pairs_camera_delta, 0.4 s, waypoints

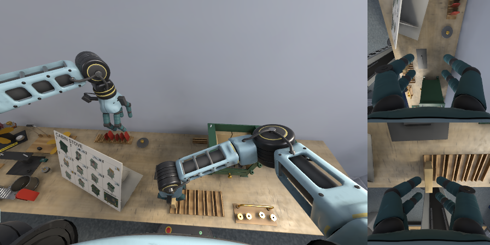R -47 300 556, 0 64 76, 100 4 -4, 27, tips 19 -21 131, 19 22 131, -19 22 130, -19 -22 131. L -244 -5 522, 0 64 77, 6 -76 64, 55, tips 18 36 131, 19 -35 131, -19 -36 131, -19 36 131. Base. Camera 783, 0 -64 -77

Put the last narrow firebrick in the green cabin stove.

R: position x=+0 y=+25 z=+29 rotation rx=+0.1 ry=-0.2 rz=-0.2 grip=-1 index index_x=+0 index_y=+0 index_z=+0 middle middle_x=+0 middle_y=+0 middle_z=+0 ring ring_x=+0 ring_y=+0 ring_z=+0 | L: position x=+0 y=+0 z=+0 rotation rx=+0.0 ry=+0.0 rz=+0.0 grip=-1 thumb thumb_x=+0 thumb_y=+0 thumb_z=+0 index index_x=+0 index_y=+0 index_z=+0 middle middle_x=+0 middle_y=+0 middle_z=+0 ring ring_x=+0 ring_y=+0 ring_z=+0 | base forward=+0 left=+0 turn_left=+0.0
